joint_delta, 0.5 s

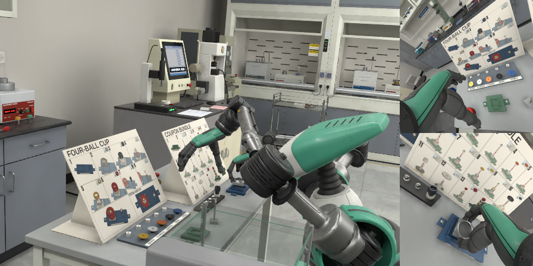R joints 82 138 -64 118 108 -49 4, 343 -577 50, 1 0 -100, 94 -33 1, 43, tips 15 17 124, 24 74 126, 6 74 125, -10 42 56, -22 42 51. L joints 147 10 -83 87 91 -97 77, 490 -84 233, 0 0 -100, -100 0 0, 96, tips 15 12 123, 21 -106 124, 4 -106 125, -13 -107 122, -28 -104 102. Torso joints 105. Base. Camera 448 1215 612, 4 -98 -20, -100 -6 7

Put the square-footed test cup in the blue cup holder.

R495495491498495509507485t502523495i499488497m499488496r500499501l500500500 L500501500501500500500500
